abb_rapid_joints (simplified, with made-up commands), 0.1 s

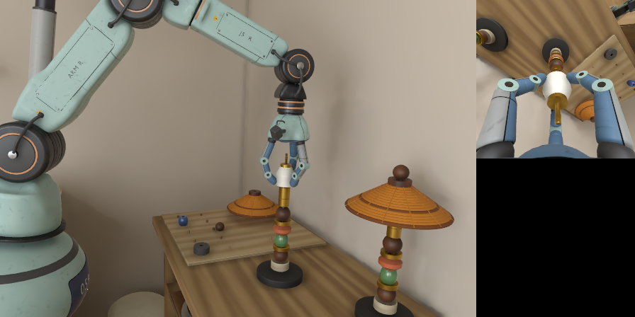R joints 2 23 85 0 64 -116, 526 -17 1066, -1 0 -100, -40 91 0, 36, tips 0 -24 146, 24 14 146, -22 13 146. Torso joints 286. Base. Camera 256 -797 1265, 19 96 -19, 98 -19 3
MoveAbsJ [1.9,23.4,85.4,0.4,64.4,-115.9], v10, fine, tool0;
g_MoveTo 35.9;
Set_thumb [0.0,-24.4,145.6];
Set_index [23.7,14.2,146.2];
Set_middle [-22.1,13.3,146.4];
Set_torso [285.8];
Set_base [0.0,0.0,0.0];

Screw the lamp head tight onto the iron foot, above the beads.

MoveAbsJ [2.1,23.3,85.5,0.6,64.4,-90.2], v10, fine, tool0;
g_MoveTo 20.9;
Set_thumb [0.0,-4.7,136.7];
Set_index [-3.5,-1.8,130.8];
Set_middle [4.9,-1.2,131.3];
Set_base [0.0,-0.1,0.0];
